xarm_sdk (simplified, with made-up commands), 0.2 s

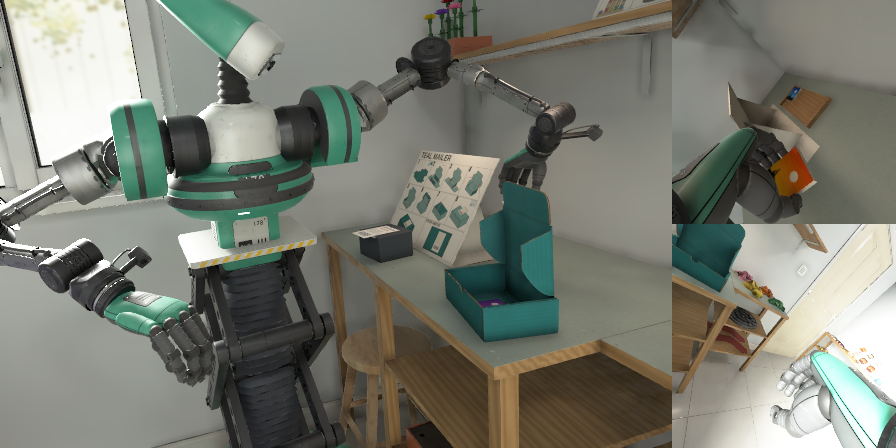R 433 -198 94, 22 22 -95, 65 69 31, 20, tips 15 29 124, 21 64 125, 4 64 125, -13 65 122, -27 67 110. L 219 617 176, -11 -10 -99, 93 -35 -7, 51, tips 15 -14 124, 21 -80 126, 4 -80 125, -13 -79 121, -28 -76 109. Base. Camera 1078 -242 422, -90 38 -23, 41 91 -9
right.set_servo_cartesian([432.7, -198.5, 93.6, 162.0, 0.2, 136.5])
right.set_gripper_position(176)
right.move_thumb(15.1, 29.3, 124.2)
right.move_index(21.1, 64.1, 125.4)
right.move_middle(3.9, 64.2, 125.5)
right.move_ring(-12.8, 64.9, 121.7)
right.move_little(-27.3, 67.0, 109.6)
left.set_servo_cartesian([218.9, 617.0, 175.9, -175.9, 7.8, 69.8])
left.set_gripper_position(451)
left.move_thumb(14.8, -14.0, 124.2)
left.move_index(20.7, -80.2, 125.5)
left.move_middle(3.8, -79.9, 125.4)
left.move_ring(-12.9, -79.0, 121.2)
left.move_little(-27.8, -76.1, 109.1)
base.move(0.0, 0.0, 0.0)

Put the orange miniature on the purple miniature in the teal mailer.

right.set_servo_cartesian([432.4, -198.5, 93.8, 161.9, 0.2, 136.5])
right.set_gripper_position(177)
right.move_thumb(14.9, 29.0, 124.3)
right.move_index(21.1, 63.5, 125.6)
right.move_middle(3.9, 64.3, 125.4)
right.move_ring(-12.8, 64.6, 121.8)
right.move_little(-27.4, 67.1, 109.6)
left.set_servo_cartesian([211.0, 555.1, 205.0, -179.1, 10.3, 61.3])
left.set_gripper_position(321)
left.move_thumb(14.8, -31.9, 121.2)
left.move_index(20.3, -69.7, 124.5)
left.move_middle(4.0, -73.8, 124.3)
left.move_ring(-12.7, -76.7, 121.0)
left.move_little(-27.8, -76.0, 109.1)
base.move(0.0, 0.1, 0.0)
